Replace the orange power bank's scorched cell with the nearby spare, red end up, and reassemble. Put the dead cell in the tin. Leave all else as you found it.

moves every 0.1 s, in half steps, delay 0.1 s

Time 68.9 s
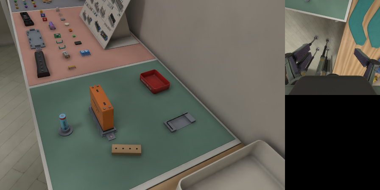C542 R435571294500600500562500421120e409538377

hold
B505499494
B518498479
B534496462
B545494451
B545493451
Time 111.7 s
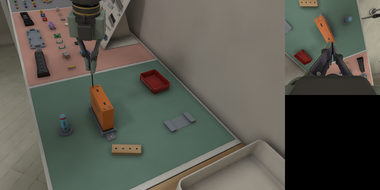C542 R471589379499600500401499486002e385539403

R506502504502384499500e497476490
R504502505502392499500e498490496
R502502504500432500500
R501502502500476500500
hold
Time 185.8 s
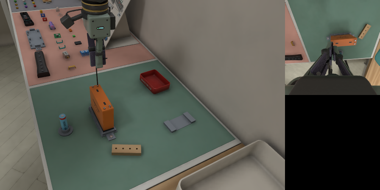C542 R475589383500600498539498408002e391551406

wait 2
R500502500500488500500
R498502501500472500500e494486496
R497502504500436500500
R495502504500402500500
R495502503500386500500
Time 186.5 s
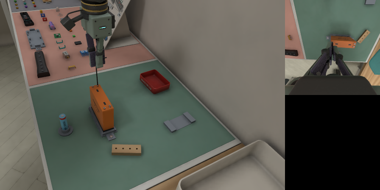C542 R475589383501600499560498420002e389548406

R495502503500382500500
R494502501500384500500
R493502499500384500500e488482493
R494502496500382500500e495504503
R494502496500384500500e496502502
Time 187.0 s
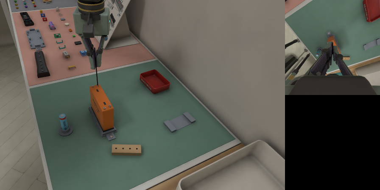C542 R473589384502600500599498515002e385539403

R496502495500384500500e498502501
R497502495500382500500e499496498
R499502494500384500500e507504501
R499502494500382500500e504496498
R501502493500382500500e504500500
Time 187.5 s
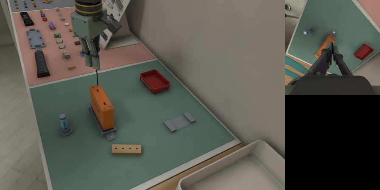C542 R472589382501600502533498594002e385539403

R502502495500382500500e506498499
R505502496500386500500e509502500
R506502495500382500500e508496498
R507502497500382500500e509500500
R507502497500384500500e508496498
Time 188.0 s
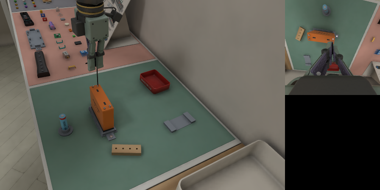C542 R473589381499600501432498573002e387539402

R506502499500382500500e507502501
R507502501500384500500e506500499
R508502503500384500500e505504502
R506502504500382500500
R504502505500384500500e499494498
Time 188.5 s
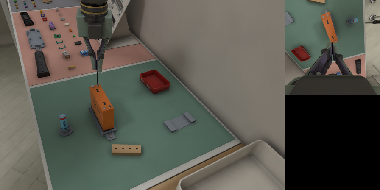C542 R475589381498600500404498474002e389538402

R503502505500388500500e499498498
R503502505500432500500
R501502502500474500500
hold
hold
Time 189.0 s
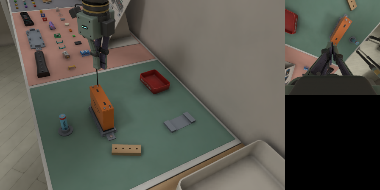C542 R476589382499600498447498415002e388536401

R500494500500514500500
R499488498500534500500
R496486497502568499500
R496488495504600498500e505534515
R493488495502616499500e506542517
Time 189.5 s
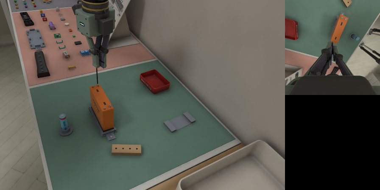C542 R475587381499600499427499432002e388538402

R494490496500618500500e507540514
R494494501500614500500e502526508
R494498501500614500500e497510504
R495500503500616500500e494502501
R495500504500616500500e494500501
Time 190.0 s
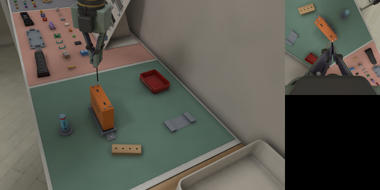C542 R473585381500600500405500532002e389546405

R496502506500618500500e494502501
R496500506500616500500e494502501
R498500505500616500500e493494499
R500500504500614500500e496498500
R501500506500618500500e497498499
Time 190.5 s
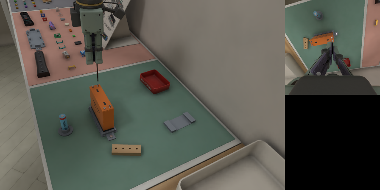C542 R473585382500600500483500599002e388546405

R503500507500618500500e501506502
R503500505500616500500e500498500
R504500503500616500500e503502501
R506500504500618500500e502496499
R508500503500620500500e507502501
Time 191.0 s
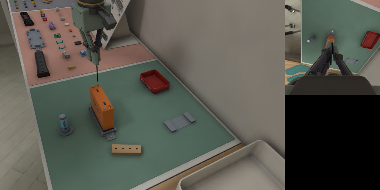C542 R473585383500600500579500561002e388546405

R507500501500618500500e507504501
R506500499500616500500e506500499
R504500498502618499500e504498498
R505500497502614499500e504500500
R505500496500616500500e506498499
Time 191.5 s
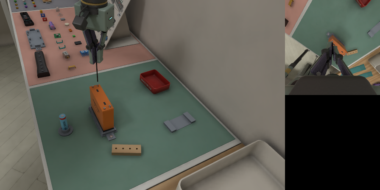C542 R475585384500600500591500458002e390546405

R505500496498610501500e504494498
R501500497500568500500
hold
R500500500500504500500
hold
